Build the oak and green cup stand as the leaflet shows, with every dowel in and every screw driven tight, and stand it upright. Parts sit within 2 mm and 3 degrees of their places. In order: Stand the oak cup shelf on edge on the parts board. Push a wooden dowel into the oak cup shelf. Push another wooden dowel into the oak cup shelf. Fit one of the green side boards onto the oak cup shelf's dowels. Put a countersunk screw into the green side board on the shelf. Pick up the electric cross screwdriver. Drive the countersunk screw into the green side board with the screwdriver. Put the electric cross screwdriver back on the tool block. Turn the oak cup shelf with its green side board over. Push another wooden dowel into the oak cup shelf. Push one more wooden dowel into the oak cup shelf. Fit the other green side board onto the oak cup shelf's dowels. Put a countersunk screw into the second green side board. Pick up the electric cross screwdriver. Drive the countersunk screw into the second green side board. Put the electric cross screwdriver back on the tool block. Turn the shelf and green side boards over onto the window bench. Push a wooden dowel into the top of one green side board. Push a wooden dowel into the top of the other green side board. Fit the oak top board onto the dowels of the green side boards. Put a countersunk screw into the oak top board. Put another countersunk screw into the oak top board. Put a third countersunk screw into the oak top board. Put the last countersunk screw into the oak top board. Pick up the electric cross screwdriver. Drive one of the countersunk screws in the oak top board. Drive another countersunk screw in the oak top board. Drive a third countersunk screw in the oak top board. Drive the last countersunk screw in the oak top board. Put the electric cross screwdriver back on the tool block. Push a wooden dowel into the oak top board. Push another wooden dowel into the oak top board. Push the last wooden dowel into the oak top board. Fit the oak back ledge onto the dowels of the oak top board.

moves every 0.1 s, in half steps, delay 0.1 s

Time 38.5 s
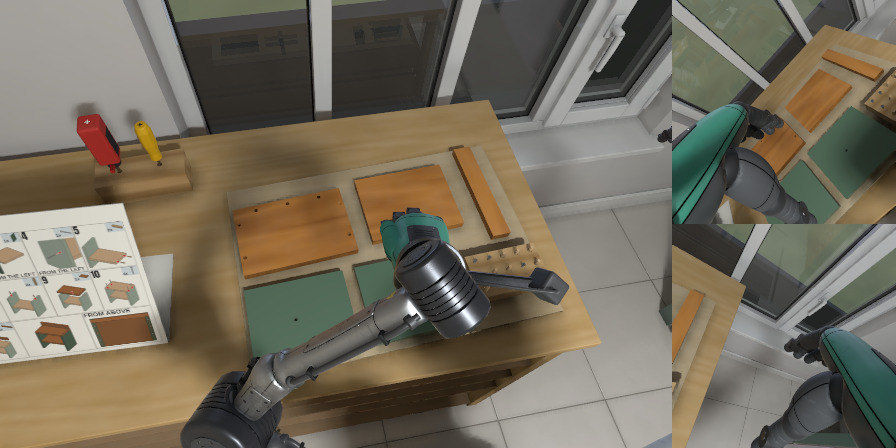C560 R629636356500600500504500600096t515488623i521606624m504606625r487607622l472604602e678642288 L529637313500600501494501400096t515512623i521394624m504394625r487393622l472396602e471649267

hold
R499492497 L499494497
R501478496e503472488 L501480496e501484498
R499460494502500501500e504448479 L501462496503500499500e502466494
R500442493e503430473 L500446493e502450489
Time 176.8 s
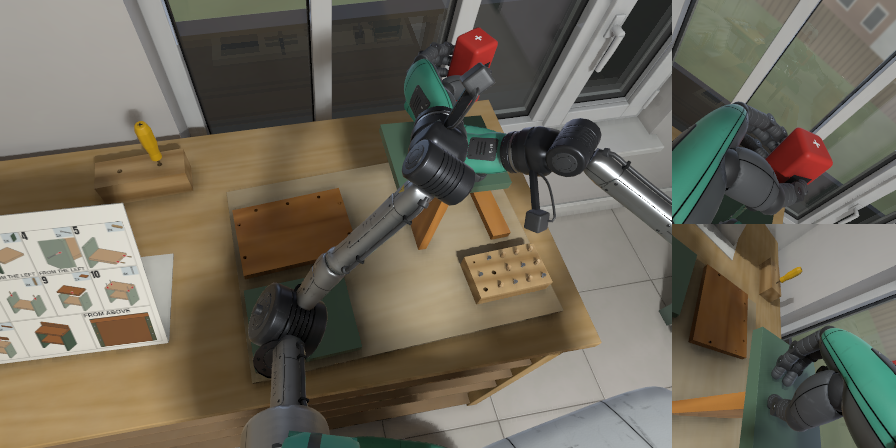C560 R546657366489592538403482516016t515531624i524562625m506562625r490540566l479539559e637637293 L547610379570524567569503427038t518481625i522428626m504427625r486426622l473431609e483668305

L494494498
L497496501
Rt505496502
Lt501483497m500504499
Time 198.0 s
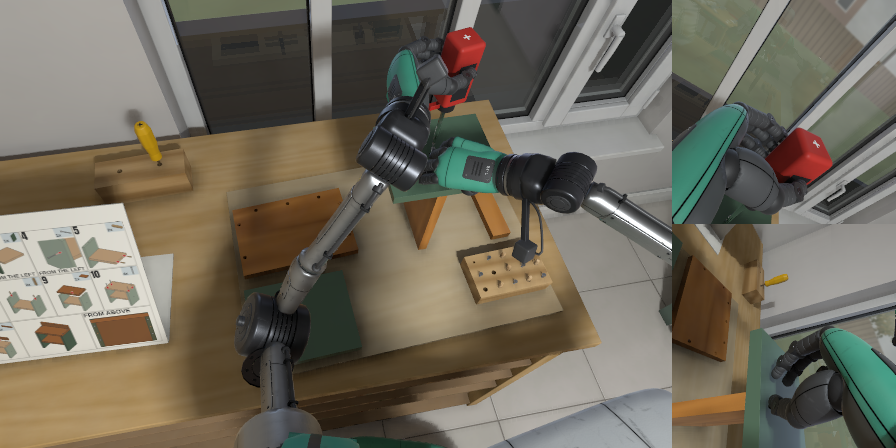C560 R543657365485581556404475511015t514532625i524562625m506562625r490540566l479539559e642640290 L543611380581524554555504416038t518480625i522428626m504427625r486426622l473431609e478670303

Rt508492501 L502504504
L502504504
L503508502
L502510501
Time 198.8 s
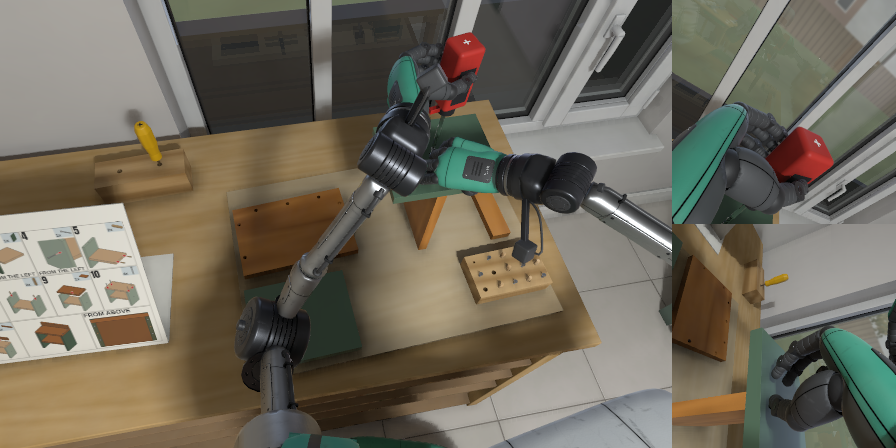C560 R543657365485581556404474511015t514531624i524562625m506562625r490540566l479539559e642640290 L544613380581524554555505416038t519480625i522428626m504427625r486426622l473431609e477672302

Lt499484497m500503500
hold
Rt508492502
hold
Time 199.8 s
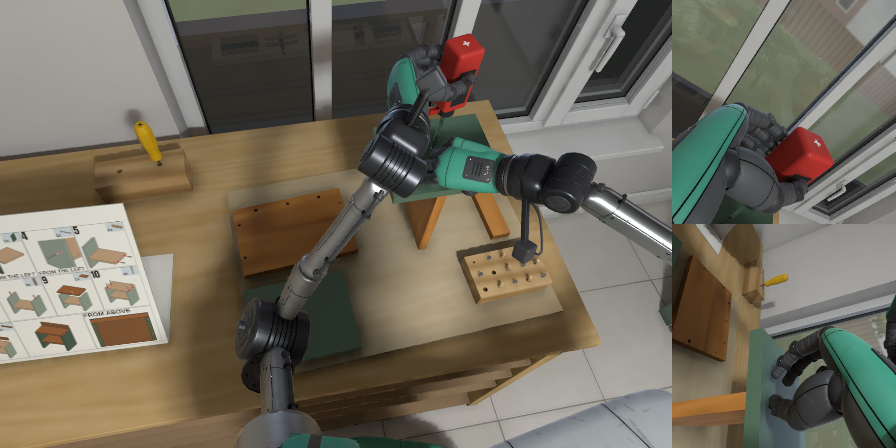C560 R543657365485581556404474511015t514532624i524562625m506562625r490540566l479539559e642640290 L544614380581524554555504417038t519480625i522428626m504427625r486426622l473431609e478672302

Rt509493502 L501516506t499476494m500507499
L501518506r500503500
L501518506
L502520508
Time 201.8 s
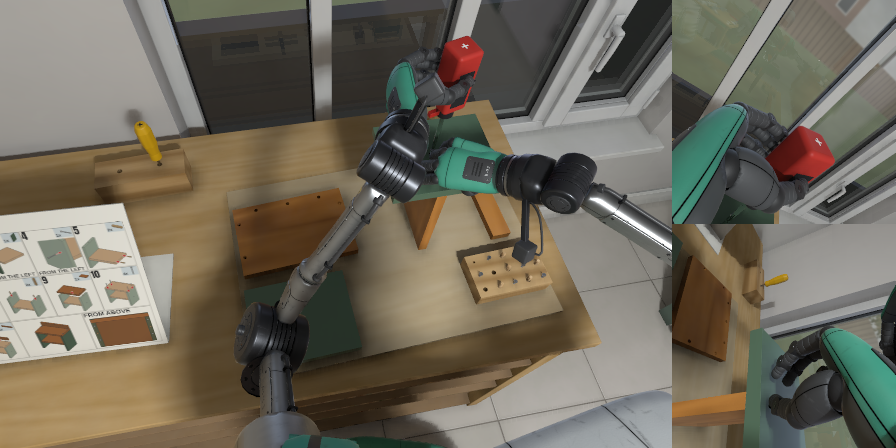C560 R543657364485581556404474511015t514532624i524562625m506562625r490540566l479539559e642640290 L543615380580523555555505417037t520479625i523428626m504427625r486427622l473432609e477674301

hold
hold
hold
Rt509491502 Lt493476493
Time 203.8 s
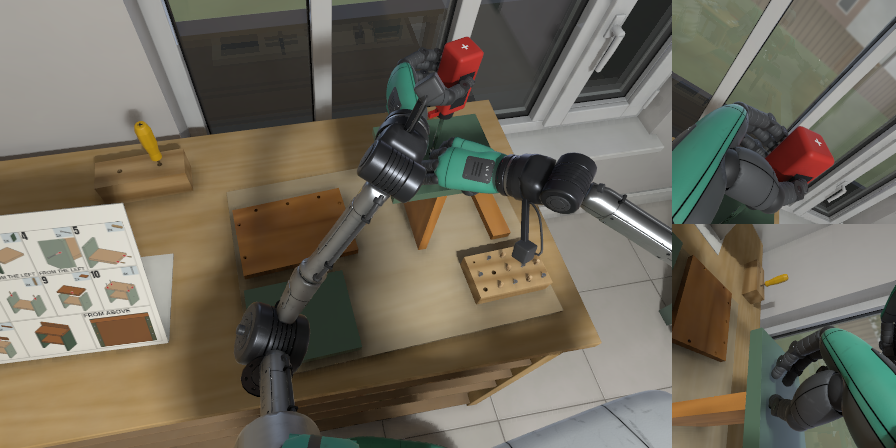C560 R543657365485581556404474511015t514532624i524562625m506562625r490540566l479539559e642640290 L543615380580523555555505417037t519480625i523428626m504427625r486427622l473432609e477674301

hold
hold
hold
hold
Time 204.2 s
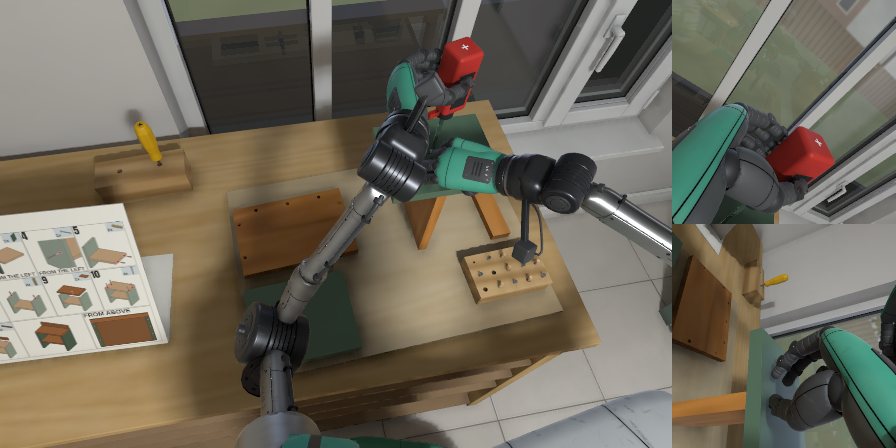C560 R543657365485581556404474511015t514532624i524562625m506562625r490540566l479539559e642640290 L544615380580523555555504417037t519480625i523428625m505428625r487427621l473432609e477674301

hold
Rt509492502
hold
hold
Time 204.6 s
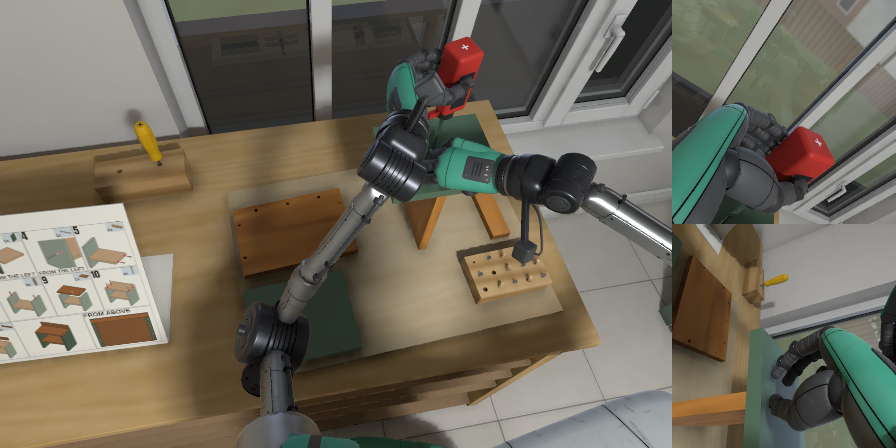C560 R543657365485581556404474511015t514532624i524562625m506562625r490540566l479539559e642640290 L544615380580523555555504417037t519480625i523428625m505428625r487427621l473432609e477674301

hold
hold
L503516507t493472491i499515496m500507498
L503520507t495464487i498520494m500510497
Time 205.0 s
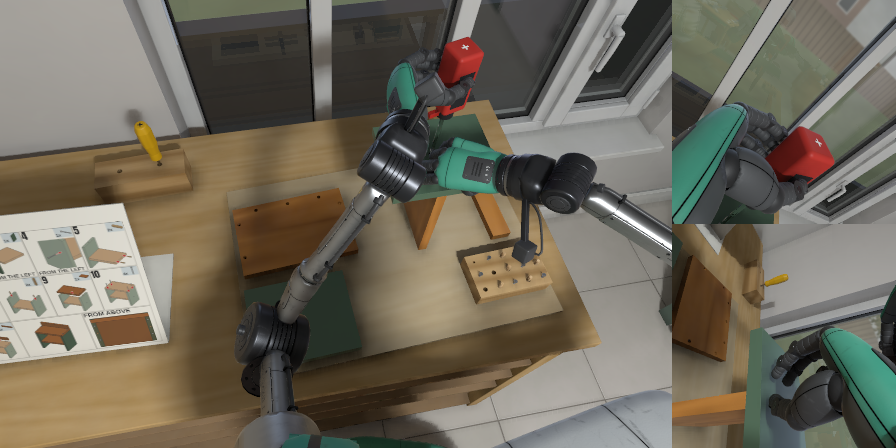C560 R543657365485581556404474511015t514532624i524562625m506562625r490540566l479539559e642640290 L544615380581523555555504417037t519480625i523428625m505427625r487427621l473432609e477674301

Lt495463486r500504499
L500520507t495462486i498521494l499501500
L502520508m500511497
hold
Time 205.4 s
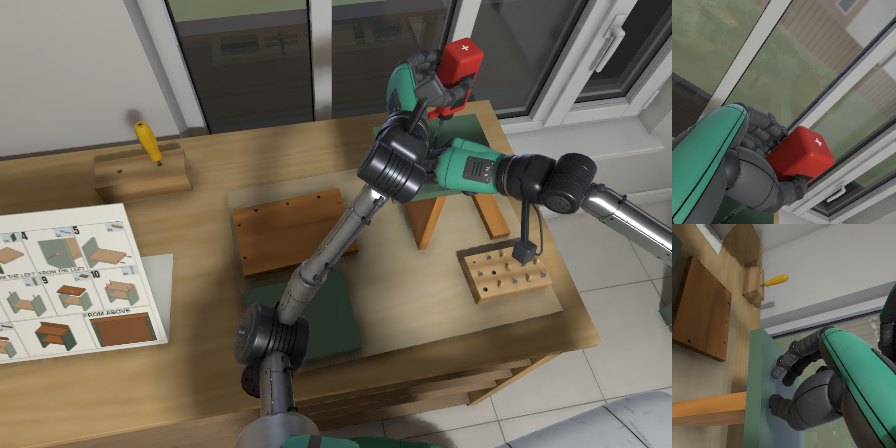C560 R543657365485581556404474511015t514532624i524562625m506562625r490540566l479539559e642640290 L544615380581522555555505417036t519479625i523428625m505428625r487427621l473432609e477674301

L504520508r501503500
Rt509492503 L502522508
hold
hold
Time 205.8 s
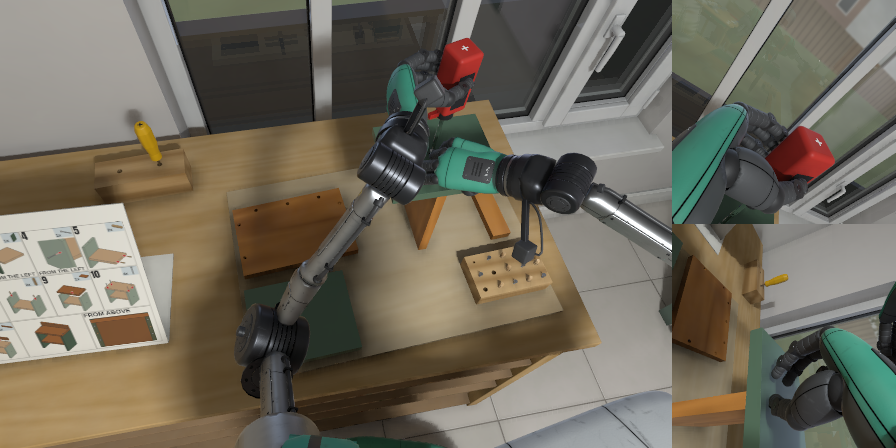C560 R543657365485581556404474511015t514532624i524562625m506562625r490540566l479539559e642640290 L544616380580522555556505417036t519479625i523428625m505428625r487427621l472432609e477674301

L503522509
Rt509491501
hold
L503522509
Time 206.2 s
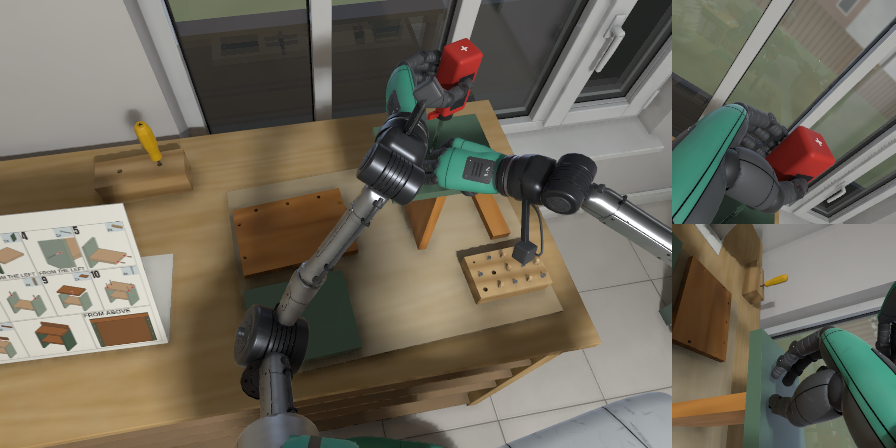C560 R543657364485581556404474511015t513532625i524562625m506562625r490540566l479539559e642640290 L543616380580522555556505417036t519479625i523428625m505428625r487427621l472433609e477675300

L503524509
hold
Lt500462485m499511497r501505499
hold
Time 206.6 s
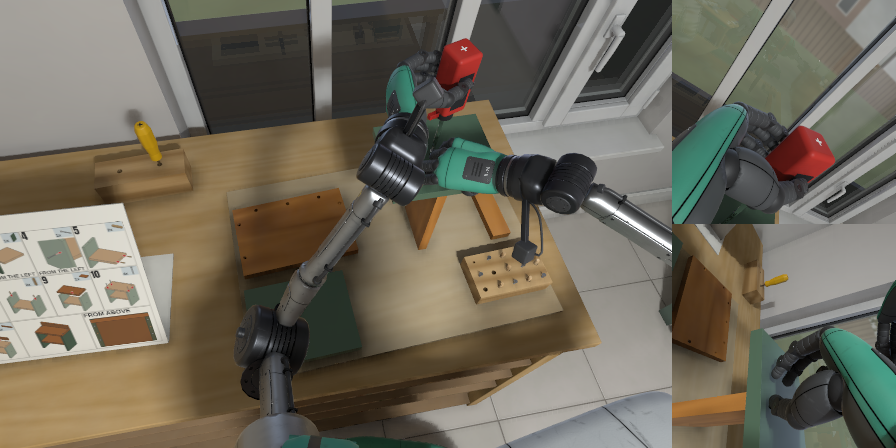C560 R543657364485581556404474511015t513532624i524562625m506562625r490540566l479539559e642640290 L543616380580522555556505417036t519479625i523428625m505428625r487427621l472433609e477675300

L503524509
hold
hold
Lt497463486i497522494r500504499
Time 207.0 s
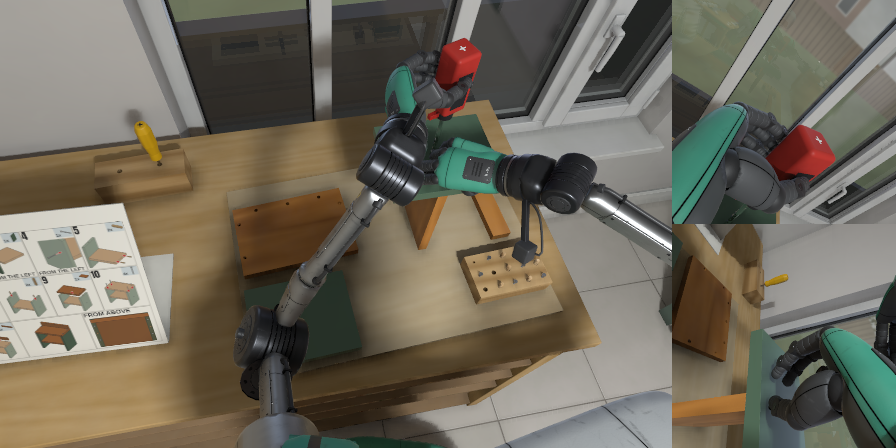C560 R543657364485581556404474511016t513531624i524562625m506562625r490540566l479539559e642640290 L543616380580522555556505417036t522479625i523428625m505428625r488428621l472433609e477675300

L504524508
hold
Rt509493501
Rt510494501 L506524509
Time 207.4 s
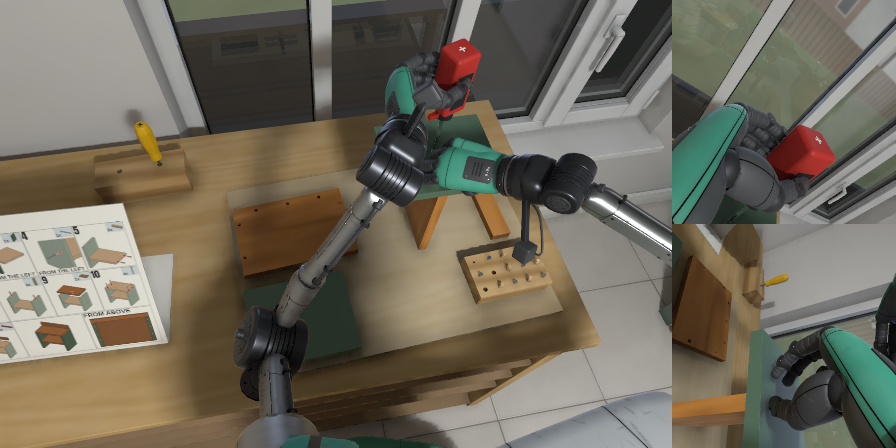C560 R543657364485581556404475511016t513530624i524562625m506562625r490540566l479539559e642640290 L543617380580522556556506417036t521479625i522428625m504428625r488428621l472433609e477675300

hold
L506526509
hold
Rt510495502
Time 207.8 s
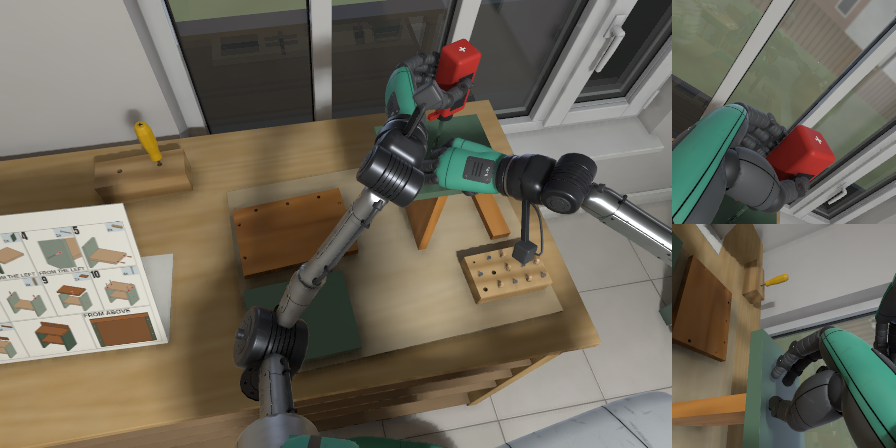C560 R543657364485581556404475511017t513530624i524562625m506562625r490540566l479539559e642640290 L543617380580522556556506417036t522479625i522428625m504428625r488428621l472433609e477675300

L504526508
Rt510495501
Rt510495501
hold
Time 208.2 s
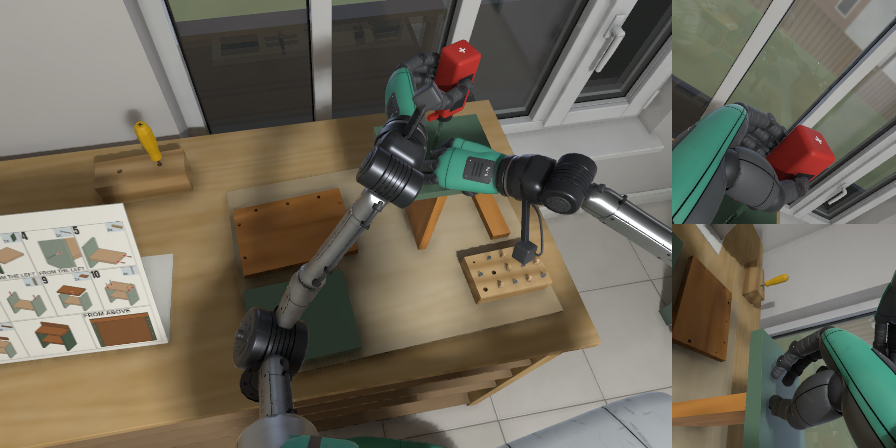C560 R543657364485581556404475511015t513531624i524562625m506562625r490540566l479539559e642640290 L543617380580522556556506417036t521479625i522428625m504428624r488428621l472433609e477676300

hold
hold
Rt510494502
hold
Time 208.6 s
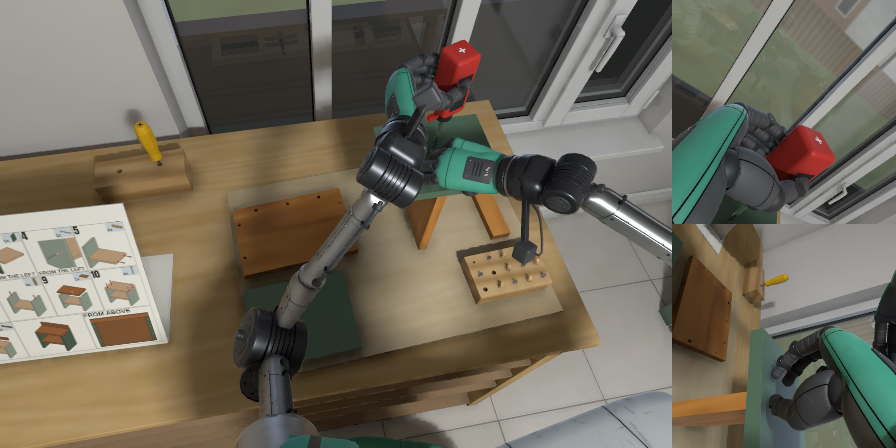C560 R543657364485581556404475511015t513532624i524562625m506562625r490540566l479539559e642640290 L543617380580522556556506417036t521479625i522428625m504428624r488428621l472433609e477676300

hold
hold
hold
hold
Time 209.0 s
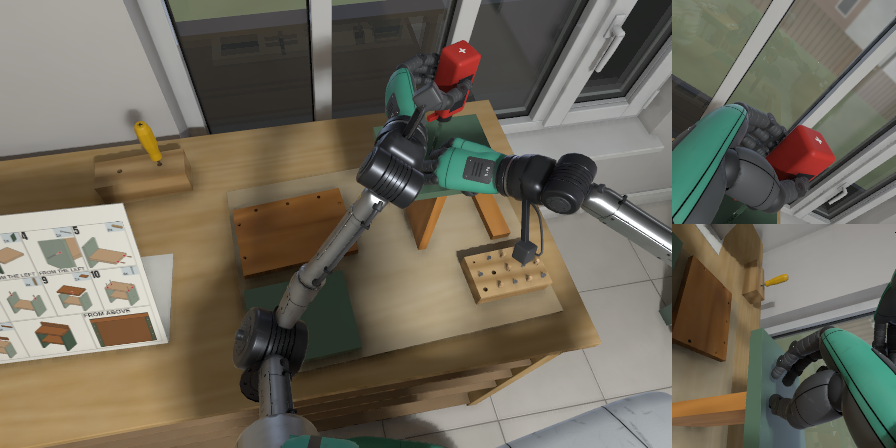C560 R543657364485581556404474511015t513532624i524562625m506562625r490540566l479539559e642640290 L543617380580522556556506417036t521479625i522428625m504428624r488428621l472433609e477676300

hold
Rt510493501
hold
hold
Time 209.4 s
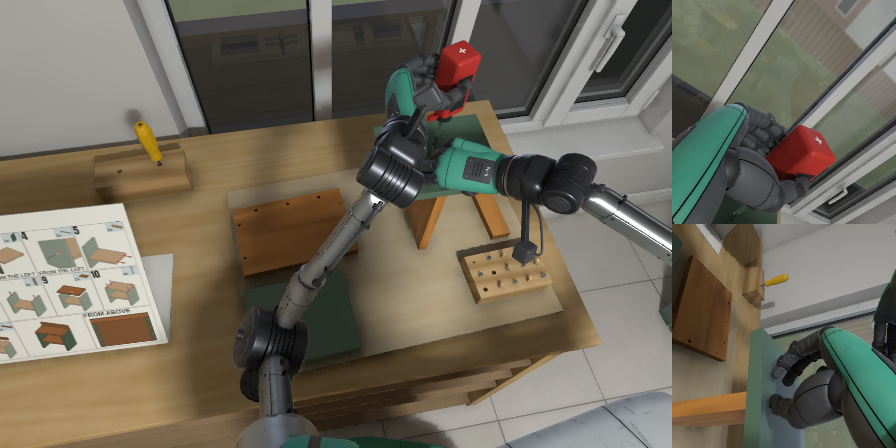C560 R543657364485581556404474511015t513532624i524562625m506562625r490540566l479539559e642640290 L543617380580522556556506417036t521479625i522428625m504428624r488428621l472433609e477676300

hold
hold
Rt510493502
hold
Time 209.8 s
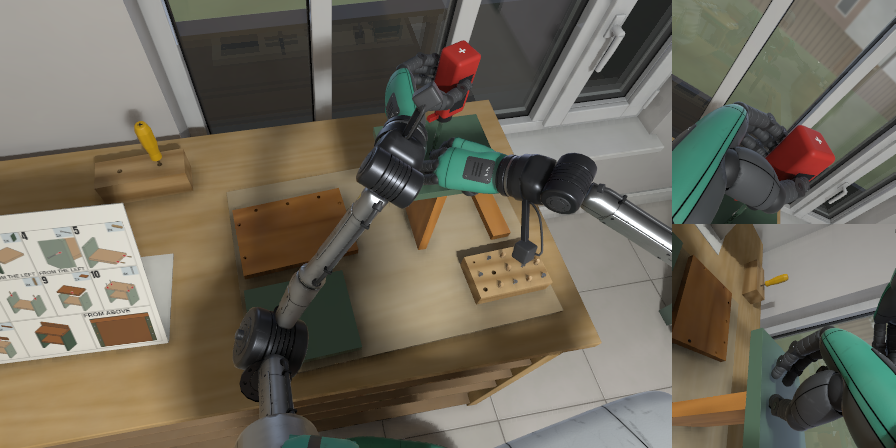C560 R543657364485581556404474511015t514532624i524562625m506562625r490540566l479539559e642640290 L543617380580522556556506417036t521479625i522428625m504428624r488428621l472433609e477676300

hold
hold
hold
hold
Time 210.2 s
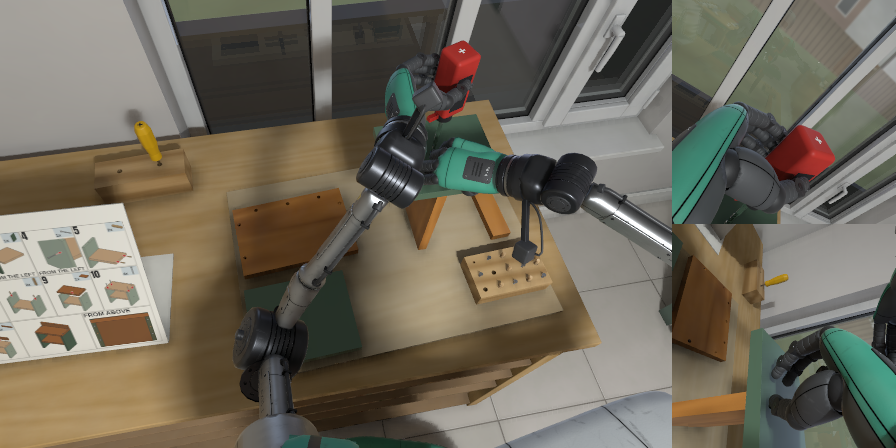C560 R543657364485581556404474511015t514532624i524562625m506562625r490540566l479539559e642640290 L543617380580522556556506417036t521479625i522428625m504428624r488428621l472433609e477676300

hold
hold
hold
hold
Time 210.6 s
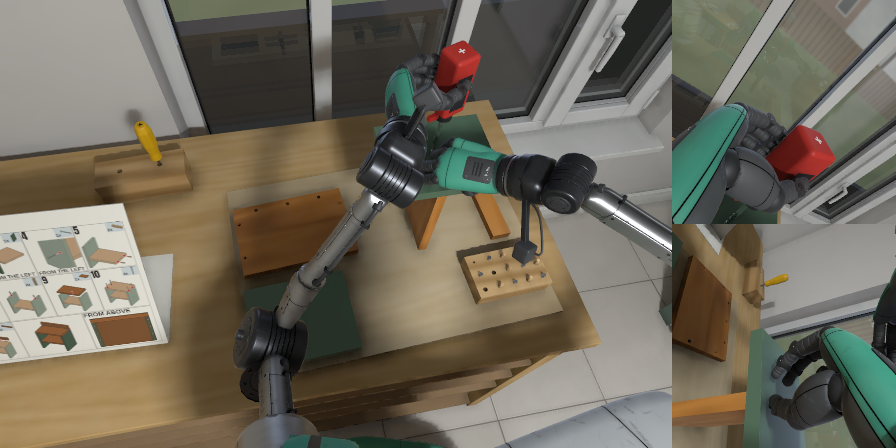C560 R543657364485581556404474511015t514532624i524562625m506562625r490540566l479539559e642640290 L543617380580522556556506417036t521479625i522428625m504428624r488428621l472433609e477676300

hold
hold
hold
hold
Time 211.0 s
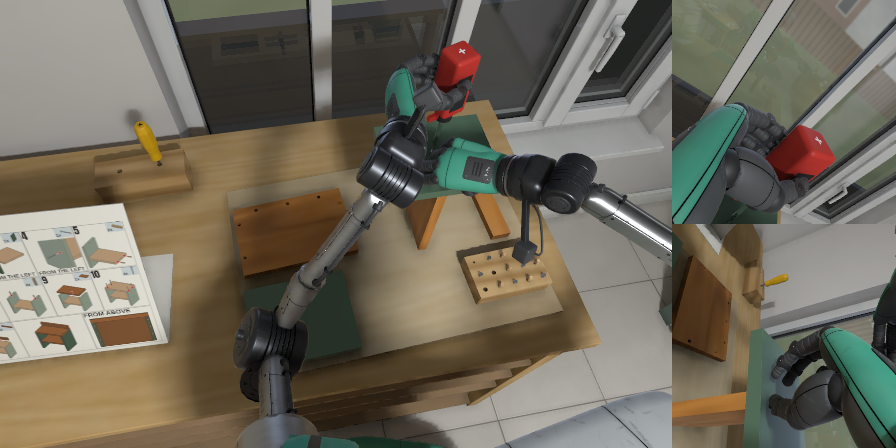C560 R543657364485581556404474511015t514532624i524562625m506562625r490540566l479539559e642640290 L543617380580522556556506417036t521479625i522428625m504428624r488428621l472433609e477676300

Rt511493502
hold
hold
hold
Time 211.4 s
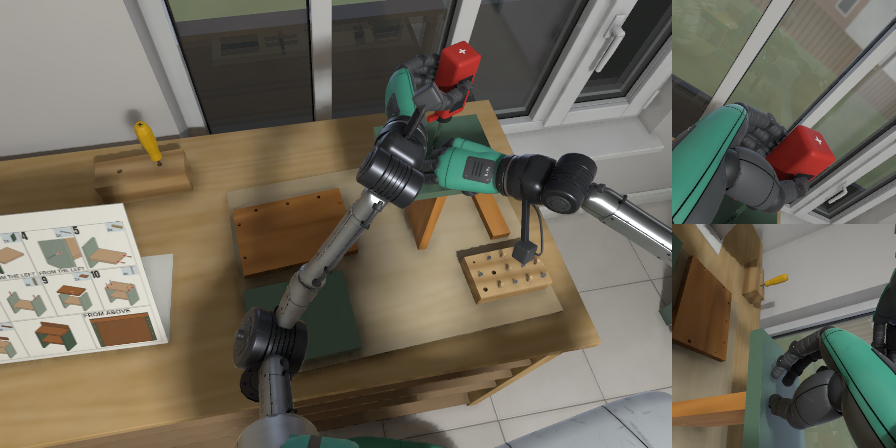C560 R543657364485581556404474511015t514532624i524562625m506562625r490540566l479539559e642640290 L543617380580522555556506417036t521479625i522428625m504428625r488428621l472433609e477676300

hold
Rt510492501
hold
hold
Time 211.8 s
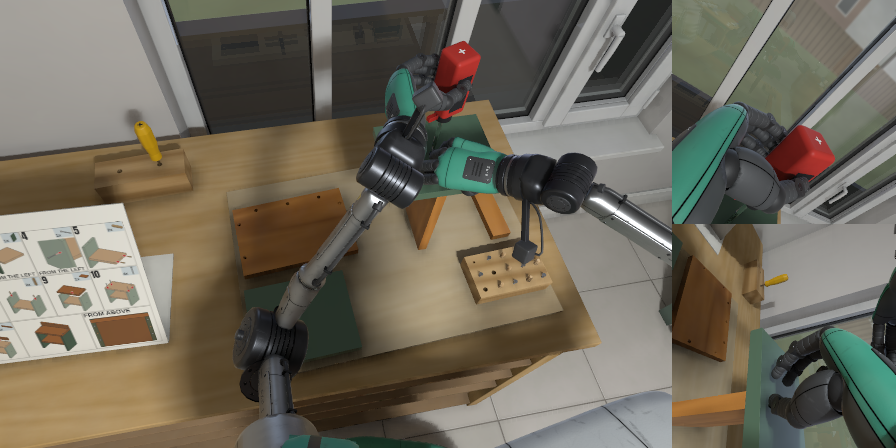C560 R543657364485581556404474511014t514532624i524562625m506562625r490540566l479539559e642640290 L543617380580522555556506417036t521479625i522428625m504428625r488428621l472433609e477676300

hold
hold
hold
hold
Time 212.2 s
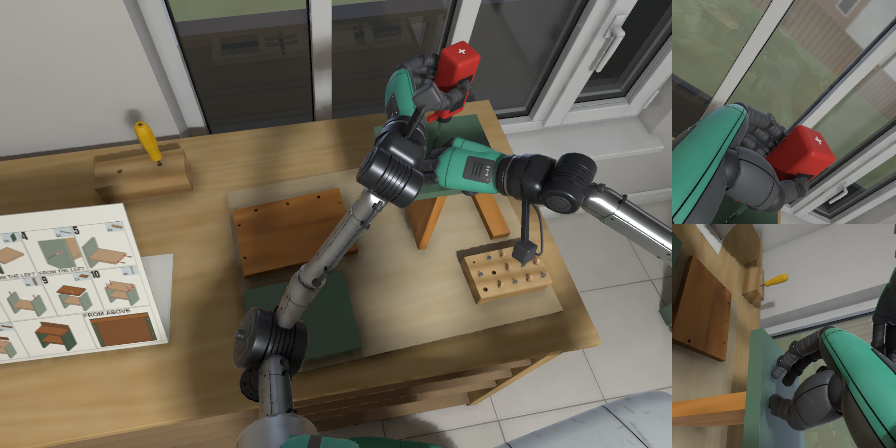C560 R543657365485581556404474511015t514532624i524562625m506562625r490540566l479539559e642640290 L543618380580522556556506417036t521479625i522428625m504428624r488428621l472433609e477676300

hold
hold
hold
L504522508t499457482i498525493m500512497r500505499
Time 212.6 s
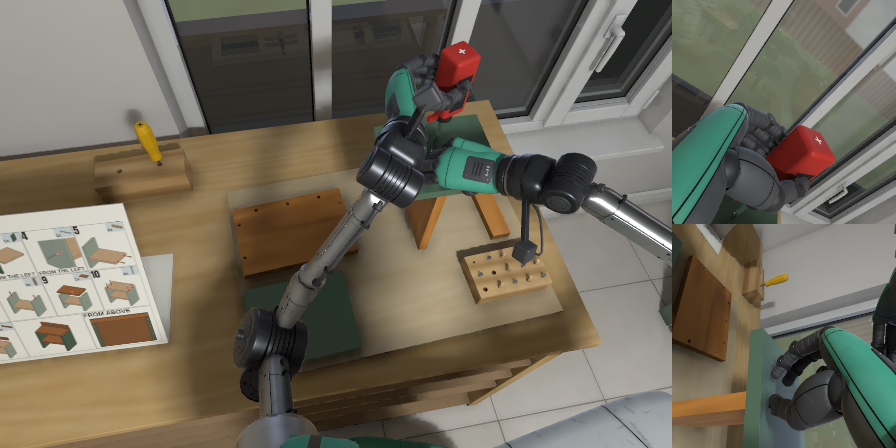C560 R543657365485581556404474511015t514532624i524562625m506562625r490540566l479539559e642640290 L543618380580522556556506417036t521479625i522428625m504428625r488428621l472433609e477676300

L504524508t500453478i498527491m500513496
L506526506i498528491m500514496
Le491504496
L504526508t500453477
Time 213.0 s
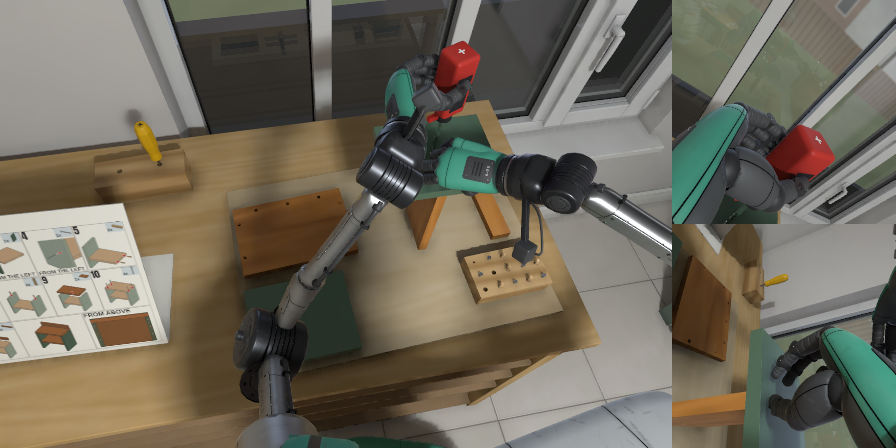C560 R543657365485581556404474511015t514531624i524562625m506562625r490540566l479539559e642640290 L543618380580522556556506417035t521478625i522428625m504428624r487428621l472433609e477676299

Rt510493502
L506526509
L506528509
hold
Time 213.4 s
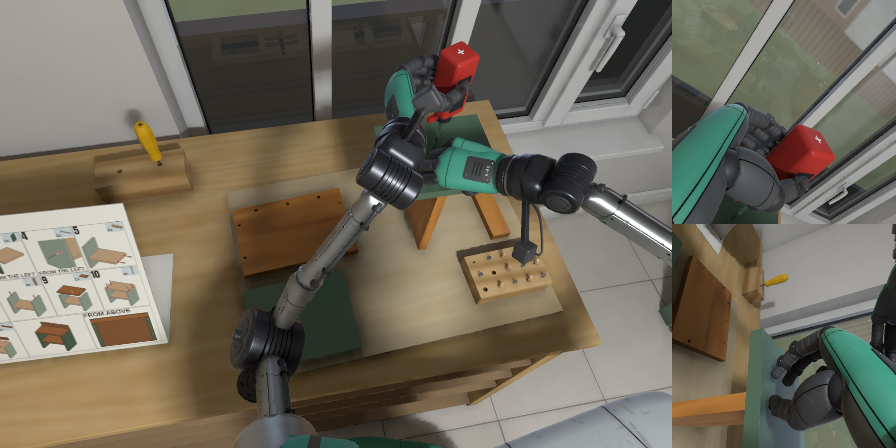C560 R543657364485581556404474511016t514531624i524562625m506562625r490540566l479539559e642640290 L543618380580522556556506417035t522478625i522428625m504428625r487428621l472433609e476676299

hold
hold
Rt510494501 L506528509
L506528509
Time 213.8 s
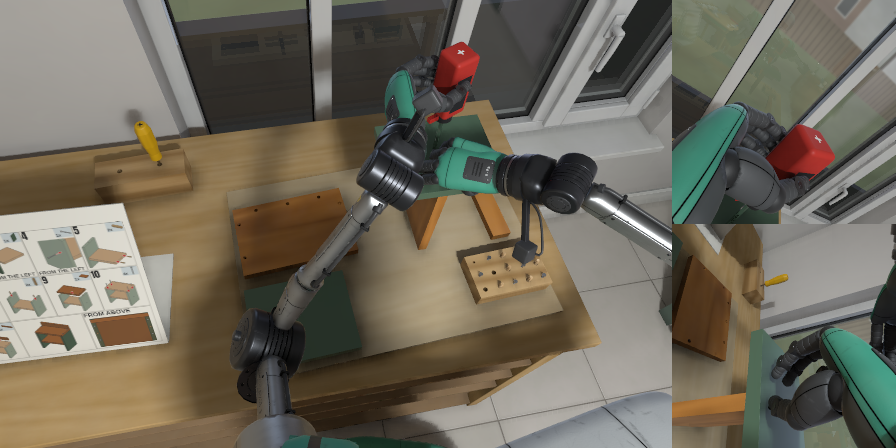C560 R543657364485581556404475511016t514531624i524562625m506562625r490540566l479539559e642640290 L543618380580522556556507417035t522478625i522428625m504428625r487428621l472433609e476676299

Rt510495501
L506530509
hold
hold
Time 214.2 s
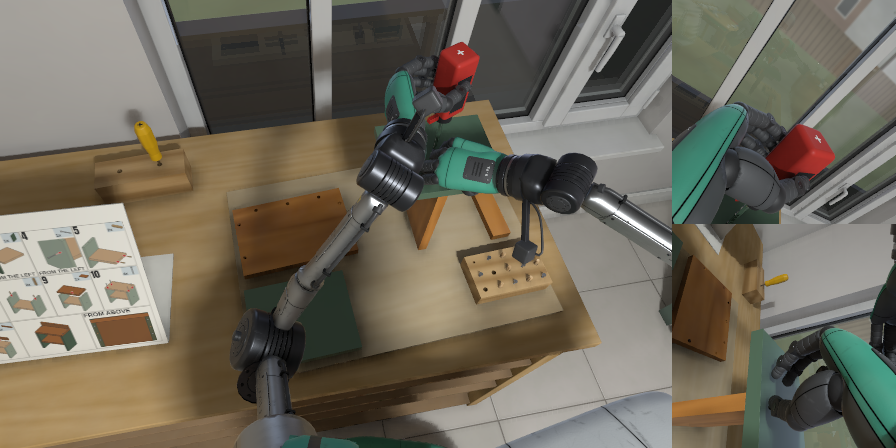C560 R543657364485581556404475511016t513531624i524562625m506562625r490540566l479539559e642640290 L543618380580522556556507418035t522478625i522428625m504428625r487428621l472433609e475676299

Rt510496502 L505530511
hold
L506530509
hold
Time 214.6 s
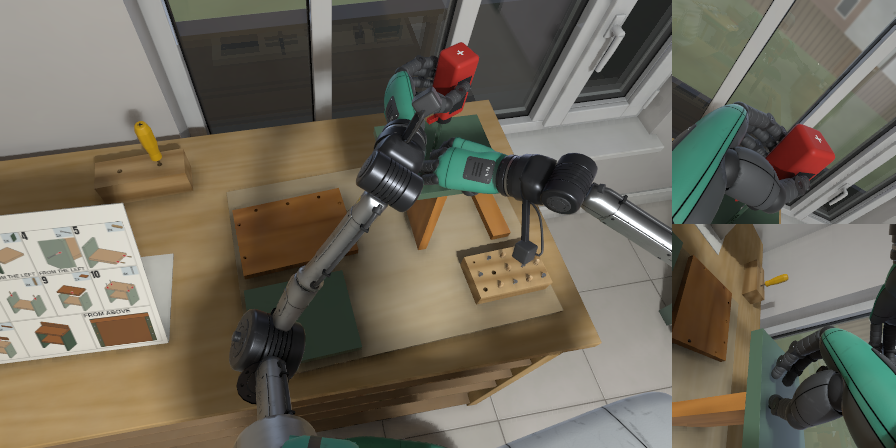C560 R543657364485581556404475511015t514532625i524562625m506562625r490540566l479539559e642640290 L543618380580522556556507418035t522478625i522428625m504428625r487428621l472433609e475676299

Rt510494501 L508532510
hold
hold
hold
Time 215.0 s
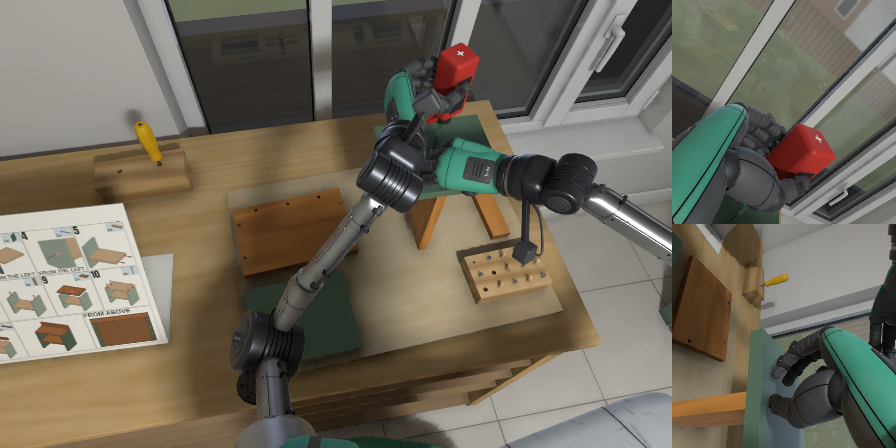C560 R543657364485581556404475511015t514532624i524562625m506562625r490540566l479539559e642640290 L543618380580521556556507418035t522478625i522428625m504428624r487428621l472433609e475676299

L508532510
hold
Rt509494501 L506532509
hold
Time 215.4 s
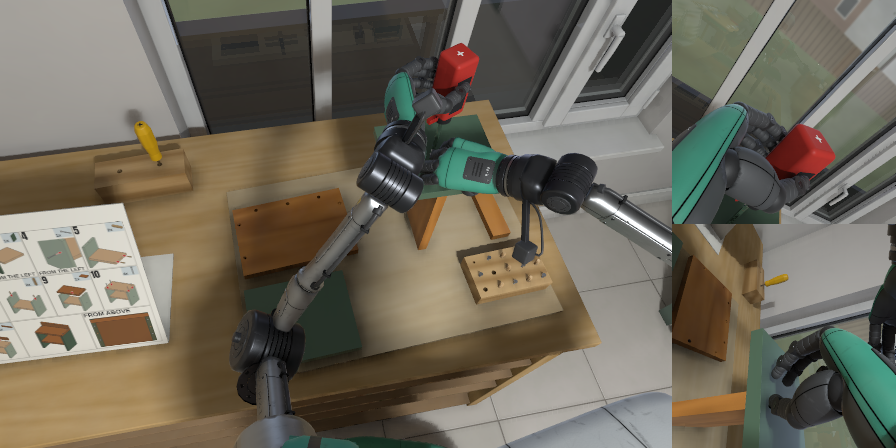C560 R543657364485581556404475511015t514532624i524562625m506562625r490540566l479539559e642640290 L543619380580521556556507418035t523478624i522428625m504428624r487428621l472433609e475676299

L507532512
L507532512
hold
hold
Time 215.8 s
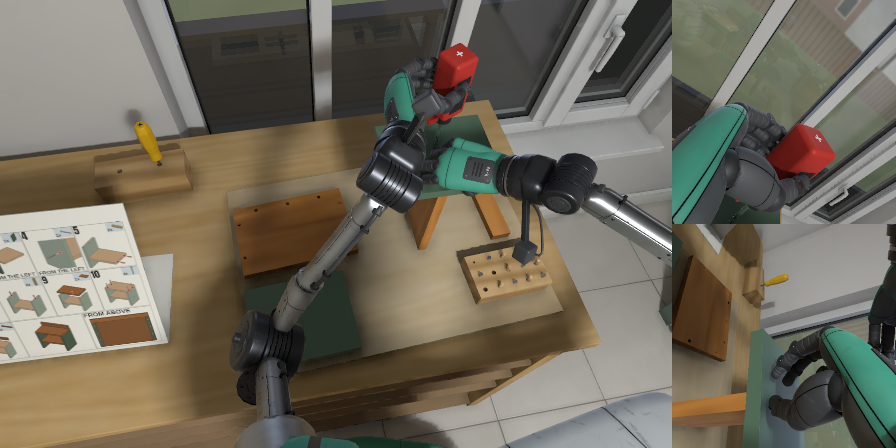C560 R543657364485581556404475511016t513531624i524562625m506562625r490540566l479539559e642641290 L543619380580521556556507418035t523478624i522428625m504428624r487429621l472433609e475676299

Rt510495501
hold
hold
hold
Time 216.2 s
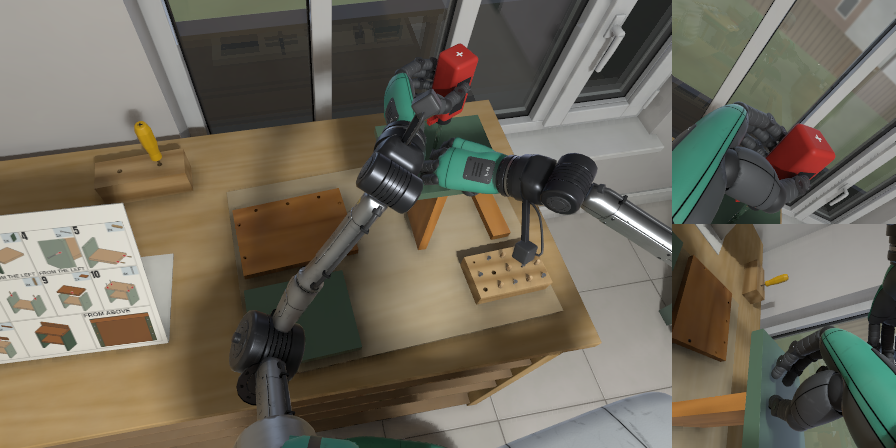C560 R543657364485581556404475511016t514531624i524562625m506562625r490540566l479539559e642641290 L543619380580521556556507418035t523478624i522428625m504428624r487429621l472433609e475677299

hold
hold
hold
Rt510496502
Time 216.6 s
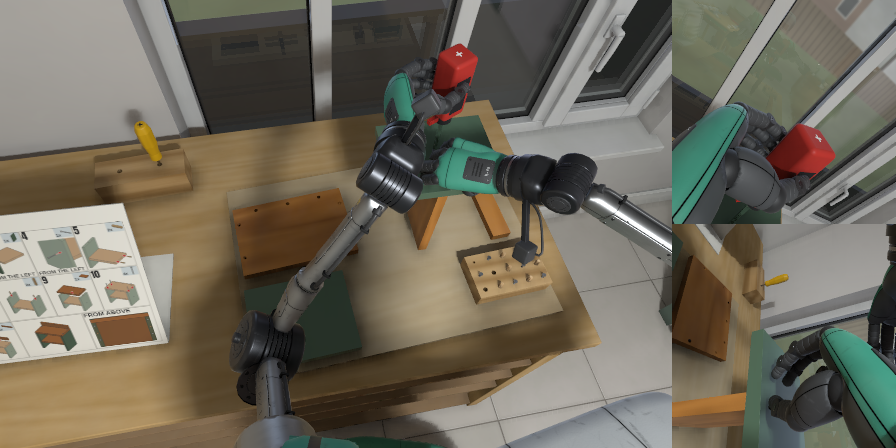C560 R543657364485581556404475511016t514531624i524562625m506562625r490540566l479539559e642641290 L543619380580521556556507418035t523478624i522428625m504428624r487429621l472433609e475677299

hold
hold
Rt510496501
hold
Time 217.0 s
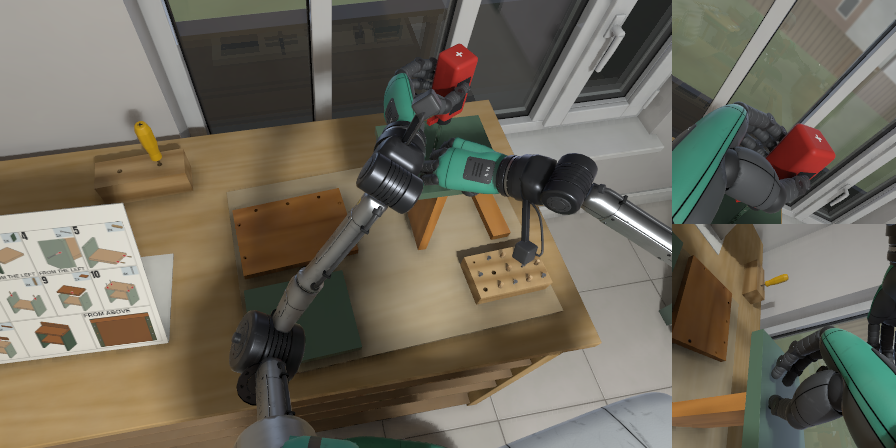C560 R543657364485581556404475511015t514531625i524562625m506562625r490540566l479539559e642640290 L543619380580521557557507418035t523478624i522428625m504428624r487429621l472433609e475677299

L506526509t498456480i499526492m500513497
L504514505t497463485i499522494m500510497
L502498504t496470490i498518496m500508498r500503500
L499486504t496474492i498516497m500507499r500502500
L498476503t497476493i499514497
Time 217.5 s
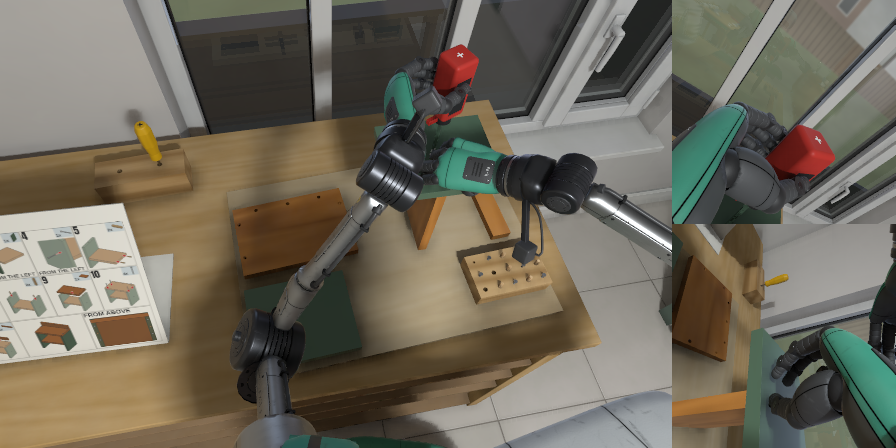C560 R543657364485581556404475511014t514533624i524562625m506562625r490540566l479539559e642641290 L543618380580523556556506417036t521479625i522428625m504428625r487428621l472433609e476676300

Rt508493502 L499470502t499478494i500513497m501507498r501504499
Rt508492502 L498470499t500480495i499512497m501507498r501504499
L500482500t501481496i499511498
Rt508491502 L499494502t501481496m500505499r501503499
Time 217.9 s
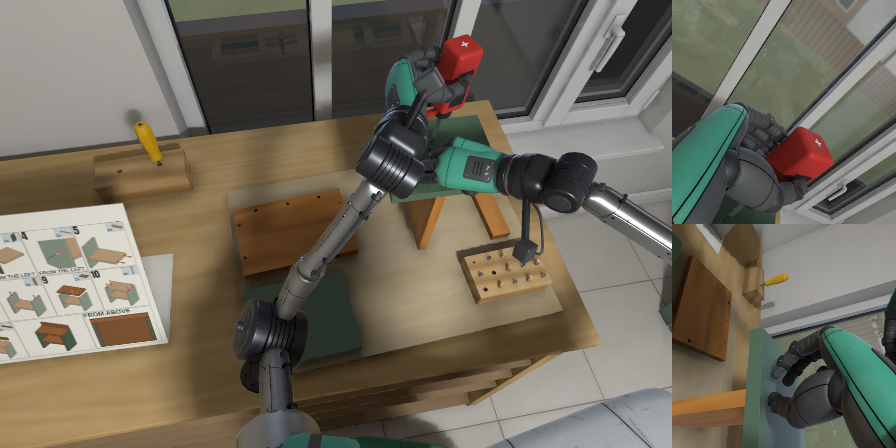C560 R543657365485582556404474511013t515534624i524562625m506562625r490540566l479539559e642640290 L543613380581524554555504416037t519480625i521428625m504428625r487427622l472433609e477672302

Rt507491502 Lt502481496i500510498
Lt502482496r500502500
Rt507491502 L495500504i500509498
L470494506500494507500t502482496
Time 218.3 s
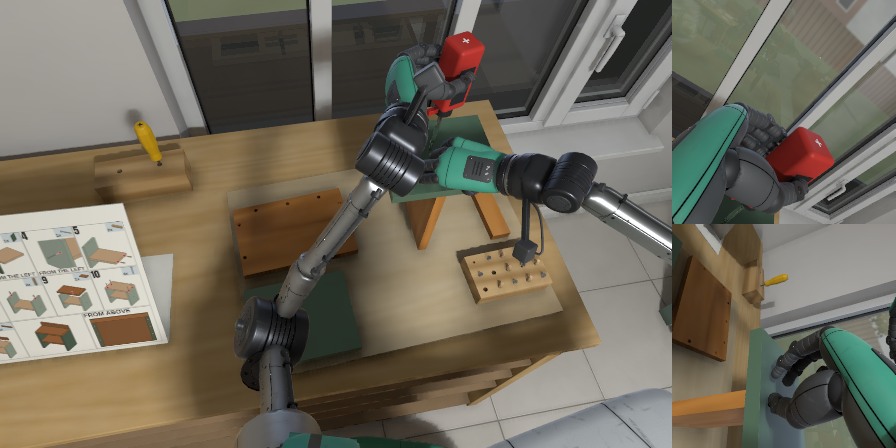C560 R543657365485582556404474511014t515533624i524562625m506562625r490540566l479539559e642640290 L543612380581524554555504416037t519480625i521428626m503428625r487428621l472433609e477671302

Rt507490502 L440488508499486516500
L412498510499480523500e450480496
Rt506490501 L400516511500476526500e438490485
L393524514500476529500e436496477
